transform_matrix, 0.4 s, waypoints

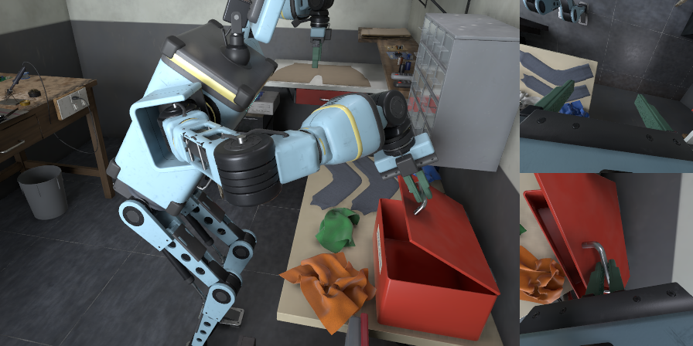R 614 -274 243, 53 1 -85, 85 -1 53, 10. L 316 431 349, 0 0 -100, 0 100 0, 110. Base. Camera 430 -1013 672, -19 85 -49, 97 22 0
right matrix: 0.001 0.850 0.527 0.614 1.000 -0.006 0.008 -0.274 0.010 0.527 -0.850 0.243; gripper: 0.010
left matrix: -1.000 -0.002 0.002 0.316 -0.002 1.000 0.000 0.431 -0.002 0.000 -1.000 0.349; gripper: 0.110
base: 0.000 0.000 0.000

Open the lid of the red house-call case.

right matrix: -0.005 0.847 0.532 0.622 1.000 0.001 0.009 -0.274 0.008 0.532 -0.847 0.253; gripper: 0.008
left matrix: -1.000 -0.003 0.003 0.316 -0.003 1.000 0.000 0.431 -0.003 0.000 -1.000 0.349
